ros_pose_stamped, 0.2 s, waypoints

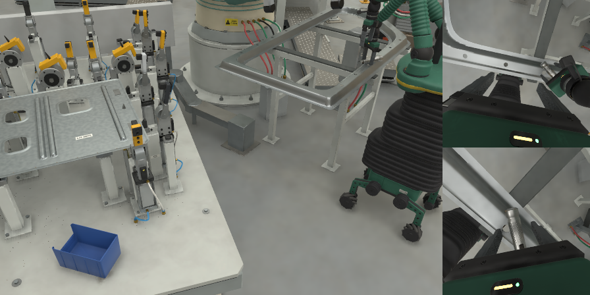R 470 -186 346, 0 0 -100, 85 -52 0, 75. L 450 -23 537, 0 0 -100, 0 -100 0, 110. Base. Camera -419 2345 1442, 53 -60 -59, -75 -66 0
right_pose: {position: {x: 0.4698, y: -0.1861, z: 0.3464}, orientation: {x: 0.872, y: 0.490, z: -0.001, w: 0.001}}
right_gripper: {position: 0.0750}
left_pose: {position: {x: 0.4501, y: -0.0226, z: 0.5372}, orientation: {x: -1.000, y: 0.000, z: 0.001, w: 0.001}}
left_gripper: {position: 0.1100}
base: {forward: 0.0000, left: 0.0000, turn_left: 0.000}

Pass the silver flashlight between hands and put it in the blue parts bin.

right_pose: {position: {x: 0.4696, y: -0.1860, z: 0.3463}, orientation: {x: 0.871, y: 0.490, z: -0.001, w: -0.001}}
right_gripper: {position: 0.0350}
left_pose: {position: {x: 0.4500, y: -0.0231, z: 0.5368}, orientation: {x: -1.000, y: 0.000, z: 0.000, w: 0.000}}
